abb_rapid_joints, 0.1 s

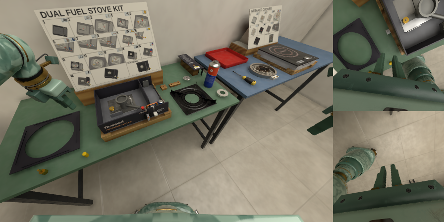R joints 91 94 -69 126 144 -127 58, 328 -429 258, 0 -1 -100, 34 -94 1, 14. L joints 58 64 -34 114 127 -137 74, 456 369 220, 15 1 -99, -26 -96 -5, 20. Torso joints 314. Base. Head 0 50. Camera 152 0 546, 64 0 -76, 0 -100 0
T_ROB_R: MoveAbsJ [91.3,94.2,-68.5,126.0,143.9,-127.3,58.1], vmax, fine, tool0;
T_ROB_R: g_MoveTo 13.8;
T_ROB_L: MoveAbsJ [58.3,63.9,-34.3,113.7,127.3,-137.0,74.1], vmax, fine, tool0;
T_ROB_L: g_MoveTo 20.2;
Set_torso [314.2];
Set_base [0.0,0.0,0.0];
Set_head [0.0,49.9];

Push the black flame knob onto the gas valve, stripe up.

T_ROB_R: MoveAbsJ [91.3,94.2,-68.4,126.0,144.1,-127.5,58.2], vmax, fine, tool0;
T_ROB_L: MoveAbsJ [68.9,66.1,-42.6,102.9,138.8,-144.2,67.9], vmax, fine, tool0;
Set_base [0.0,0.1,0.0];
